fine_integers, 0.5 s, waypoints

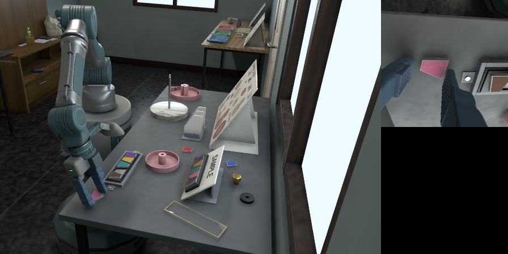R 462 -468 22, 21 18 -96, -7 98 17, 46. Base. Camera 1051 -1055 648, -40 80 -45, 88 48 5
46224,-46835,2230,-716,29132,2597,4592,0,0,0

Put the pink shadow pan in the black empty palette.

46289,-46821,2016,-712,29127,2592,2592,-1,17,1
